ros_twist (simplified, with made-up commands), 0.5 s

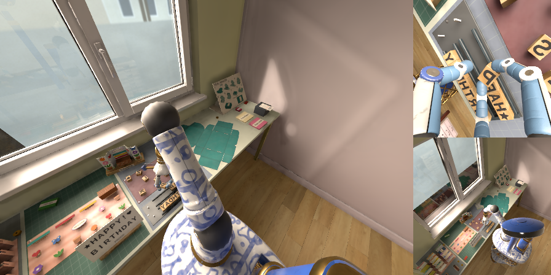R 418 2 828, -20 39 -90, 41 -80 -43, 33, tips 0 -24 146, 22 12 146, -21 12 147. Base. Head -46 44. Camera -3 92 1536, 50 -52 -69, -72 -69 0

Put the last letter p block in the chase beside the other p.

twist: {linear: {x: -0.039, y: 0.005, z: -0.012}, angular: {x: 0.00, y: 0.00, z: -0.83}}
gripper: {position: 0.018}
thumb: {thumb_x: 0.000, thumb_y: 0.000, thumb_z: 0.000}
index: {index_x: -0.003, index_y: -0.001, index_z: 0.001}
middle: {middle_x: 0.002, middle_y: 0.000, middle_z: 0.001}
cmd_vel: {linear: {x: 0.000, y: 0.000}, angular: {z: 0.000}}
head: {pan: 0.00, tilt: 0.00}
